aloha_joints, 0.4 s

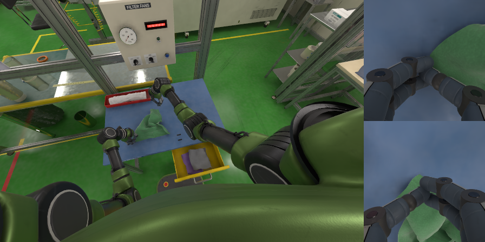R joints -19 36 56 27 -63 134, 681 31 880, -1 0 -100, -53 -85 1, 0, tips 0 -3 142, 12 3 145, -12 6 146. L joints 15 -6 103 38 -86 106, 452 251 815, 0 0 -100, 50 -86 0, 0, tips 0 2 142, 12 2 144, -12 2 144. Torso joints 667. Base. Camera 96 -15 1654, 45 -11 -88, -23 -97 0
[0.263, -0.097, 1.797, 0.669, -1.498, 1.851, 0.00, 0.000, 0.002, 0.142, 0.012, 0.002, 0.144, -0.012, 0.002, 0.144, -0.328, 0.635, 0.975, 0.479, -1.093, 2.345, 0.00, 0.000, -0.003, 0.142, 0.012, 0.003, 0.145, -0.012, 0.006, 0.146, 0.667, 0.000, 0.000, 0.000]

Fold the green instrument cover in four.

[0.262, -0.098, 1.790, 0.667, -1.495, 1.849, 0.00, 0.000, -0.017, 0.130, 0.012, 0.017, 0.136, -0.012, 0.017, 0.135, -0.354, 0.616, 0.959, 0.446, -1.021, 2.396, 0.00, 0.000, -0.005, 0.143, 0.012, 0.005, 0.146, -0.012, 0.006, 0.146, 0.667, 0.000, 0.000, 0.000]
